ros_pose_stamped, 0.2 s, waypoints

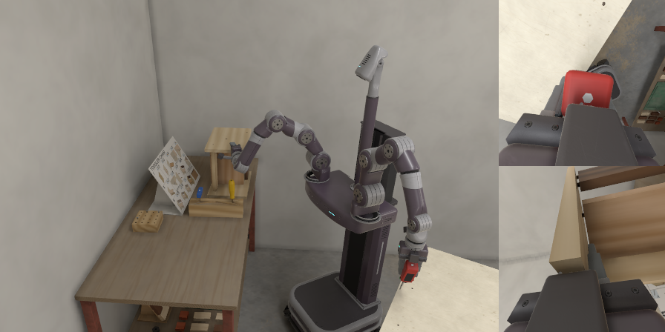R 389 -508 1050, -21 -98 2, 0 -2 -100, 22. L 90 480 873, 0 0 -100, 77 -64 0, 46. Base. Camera 1125 1264 1908, -38 -81 -45, -90 43 0
right_pose: {position: {x: 0.3886, y: -0.5078, z: 1.0502}, orientation: {x: -0.076, y: -0.696, z: 0.710, w: 0.075}}
right_gripper: {position: 0.0223}
left_pose: {position: {x: 0.0903, y: 0.4805, z: 0.8735}, orientation: {x: 0.905, y: 0.426, z: 0.001, w: 0.001}}
left_gripper: {position: 0.0458}
base: {forward: 0.0000, left: 0.0000, turn_left: 0.000}

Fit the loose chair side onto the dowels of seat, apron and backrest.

right_pose: {position: {x: 0.3877, y: -0.5078, z: 1.0511}, orientation: {x: -0.074, y: -0.686, z: 0.720, w: 0.076}}
right_gripper: {position: 0.0000}
left_pose: {position: {x: 0.0901, y: 0.4805, z: 0.8747}, orientation: {x: 0.905, y: 0.426, z: 0.002, w: 0.001}}
left_gripper: {position: 0.0358}
